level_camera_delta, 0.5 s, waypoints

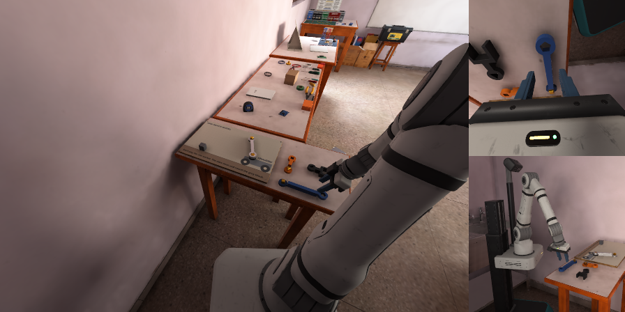R 354 578 383, -30 94 17, -45 2 -89, 43. Base. Camera 657, 0 73 69, 100 0 0

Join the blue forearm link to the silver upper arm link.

R501518498499498500500 B500500500
